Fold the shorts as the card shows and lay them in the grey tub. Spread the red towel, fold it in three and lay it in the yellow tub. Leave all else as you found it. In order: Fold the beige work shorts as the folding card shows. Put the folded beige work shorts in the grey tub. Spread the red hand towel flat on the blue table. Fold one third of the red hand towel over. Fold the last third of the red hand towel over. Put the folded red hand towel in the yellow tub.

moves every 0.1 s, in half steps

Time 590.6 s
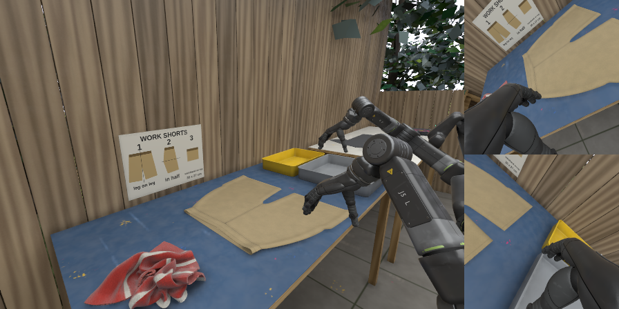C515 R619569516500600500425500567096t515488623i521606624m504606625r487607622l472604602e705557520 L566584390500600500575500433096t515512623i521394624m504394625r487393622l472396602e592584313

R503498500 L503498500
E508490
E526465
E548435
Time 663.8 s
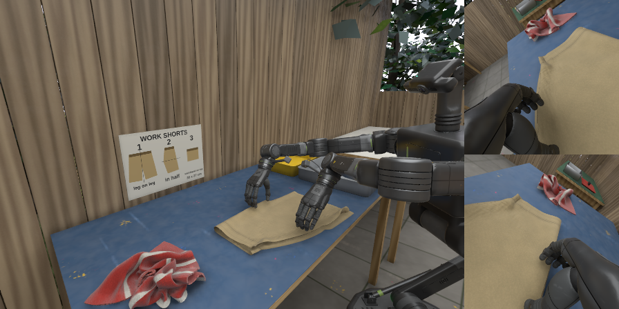C515 R529614472507599490427498432070t515504624i521589625m504589625r487590622l472592608e609572533 L564614434490599507573502569070t515496624i521411625m504411625r487410622l472409608e597551372

R500506500 L498508502
R502508500 L500508502
R502508500 L500508500
R502508500 L502510500
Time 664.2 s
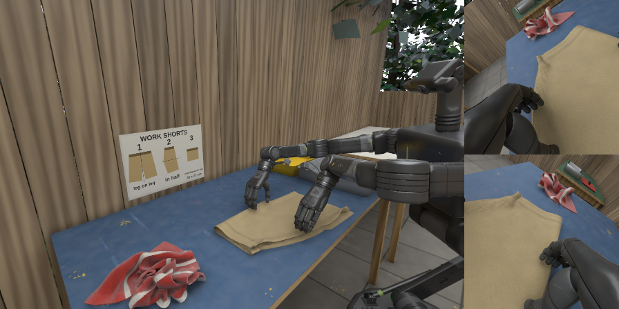C515 R529616472507599490427498432070t515504624i521589625m504589625r487590622l472592608e609573533 L563616435490599507573503569070t515496624i521411625m504411625r487410622l472409608e596552373

R502508498 L502510498
R502508498 L502510498
R502508498 L502508498
R502508498 L502508500
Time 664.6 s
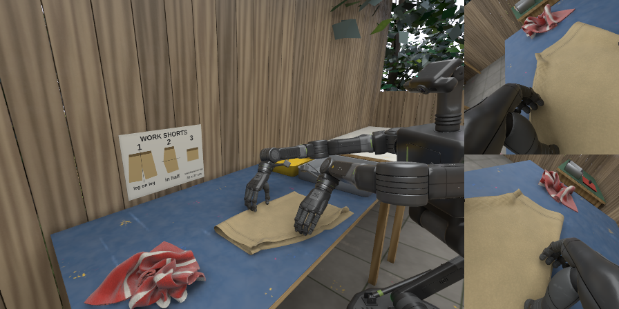C515 R528619472507599490427498432070t515504624i521589625m504589625r487590622l472592608e609574533 L564619435490599507573502569070t515496624i521411625m504411625r487410622l472409608e596554373

R502506500 L502506500
hold
hold
hold
R502500498 L502500500
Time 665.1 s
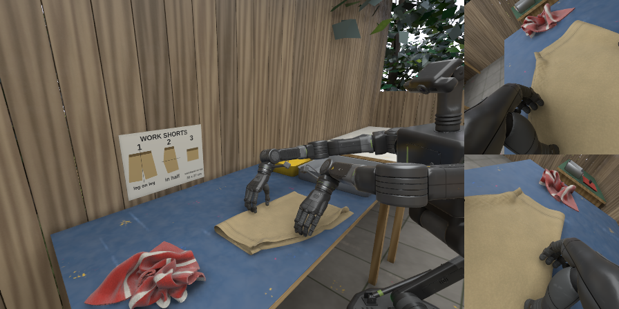C515 R528620472507599490427498432070t515504624i521589625m504589625r487590622l472592608e609575533 L564620435490599507573503569070t515496624i521411625m504411625r487410622l472409608e596554373

R504502498 L500502500
R504504498 L500504500
R502506498 L502504500
R502508498 L502504500
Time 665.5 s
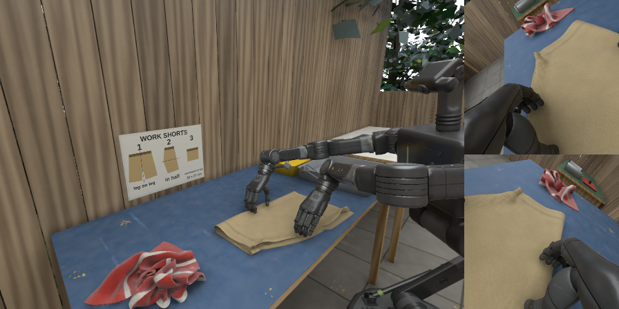C515 R528620472507599490427498432070t515504624i521589625m504589625r487590622l472592608e609575533 L563620435490599507573503569070t515496624i521411625m504411625r487410622l472409608e596555373

hold
Rt500501501 L502506500
hold
R504508498t501501501m500501501
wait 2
Rt501501500i500497500m500498501r500498500l500497501 Lt501497500i500502500m500503500r500503500l500502501
R504508500t501503499i500494500m500495500r500495500l500495501 Lt500495500i500505500m500505500r500505500l500504501
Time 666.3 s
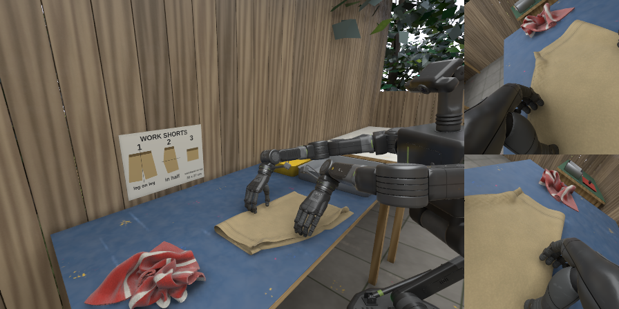C515 R528620472506599490427498432069t515504625i521588625m504588625r487589622l472590609e609575532 L563620435490599507573502569069t515495624i521412625m504411625r487412622l472410609e596555373

Lt500494500l500505501
Rt500504500i500495500m500495500r500495500l500496500 Li500505500m500505500r500505500l500503500
Rt500506500i500495500m500495500r500495500l500496500 L500504498i500505500m500505500r500505500
Rt500507500i500495500r500495500l500496500 Lt501494500i500505500r500505500
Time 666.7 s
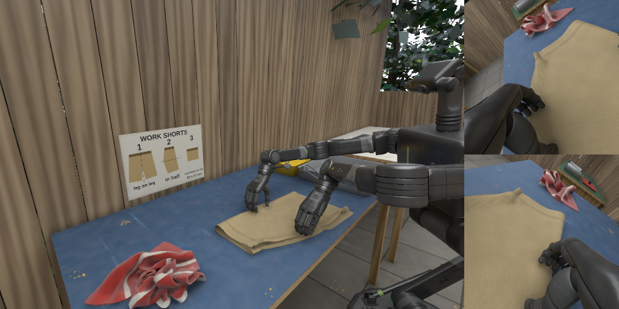C515 R528620471506599489427497432062t515506624i521581625m504585625r487582622l472584609e609575532 L563620435490599507573502568062t514494624i521418625m504415625r487418622l473417611e596555373

Ri500495500m500495500r500495500l500496500 Li500505500m500505500r500505500l499497498
Rt500506500i500495500r500495500l500496500 Lt501494500i500505500m500505500r500505500l499497498
Rt500507501i500495500m500495501r500495500l500496500 L502506498t500494500i500505500r500505500l499494498
Ri500495500r500495500l500496500 Lt500494501i500505500m500505501r500505500l499492498
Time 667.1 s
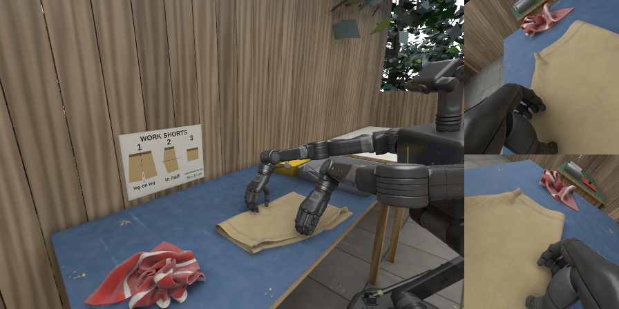C515 R529620471506599489427497432054t515510624i521575625m504583625r487576622l472579609e609575532 L563620435490599507573502568056t515492624i521424626m504418625r487424622l473416611e596555373

Rt500506500i500495500r500494500l500496500 Lt500494501i500505500r500505500
Ri500495500m500495500r500494500l500496500 Lt500494500i500505500m500505500r500505500
R502510500t500505500i500495500m500495500r500494500l500496500 L502506498i500505500m500505500r500505500
Rt500506500i500495500r500494500l500496500 Li500506500m500505500r500505500
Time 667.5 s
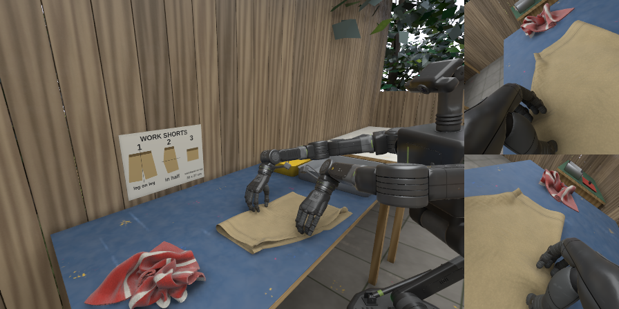C515 R528620471506599489427497432048t515512624i521570625m504581625r487570622l472574609e609575532 L563620435490599507573502568050t515490624i521429626m504421625r488429622l472410609e596555373

Ri500495500m500495500r500494500l500495500 Lt500494500i500506500m500505500r500505500
Rt500506500i500495500m500495500r500494500l500495500 Lt500494500i500506500m500505500r500505500
Rt500506500i500495500m500495500r500494500l500495500 Lt500494500i500506500m500505500r500505500
Rt500507500i500495500m500495500r500494500l500495500 Lt500494500i500506500m500505500r500505500
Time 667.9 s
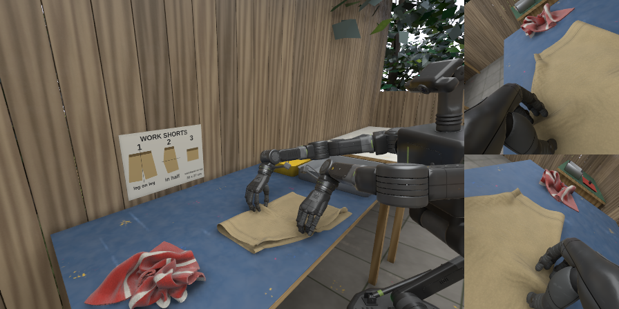C515 R528620471507599489427498432041t515515625i521564626m504577625r487562622l472568609e609575532 L563620435490599507573502569041t515487624i521437626m504425625r488436622l472410609e596555373

R504508500t500507500i500494500m500495500r500494500l500494500 Lt500494500i500506500m500505500r500505500
Rt500508500i500494500r500494500l501494500 Lt500494500i500507500m500505500r500506500
Rt500508499i500494499m500496500r500494499l501494500 Lt500494500i500507499m500505500r500506500
Rt500509499i500493499m500496500r500494499l500494500 Lt500493500i500508499m500505500r500506500
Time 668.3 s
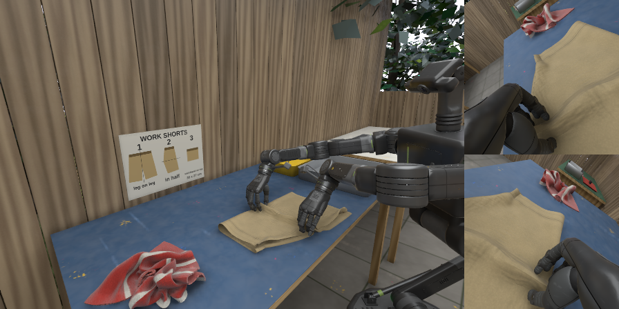C515 R529620471507599490427498432031t515519625i521558626m504573625r487555622l473560610e609575532 L563620435490599507573502568033t515485625i521444626m504431625r488443622l472410609e596555373

Rt500509499m500496500r500494500l500494500 L502504498t500493500i500507499m500505500r500506500
Ri500495500m500496501r500495500l500494500 Lt500492499m500505500r500506499
Rt500504500i500495500m500496501r500495500l500494500 L502506498t500492499i500506499m500505500r500506499
Rt500502500i500494500m500496501l500494500 Lt500492500m500505500r500506500
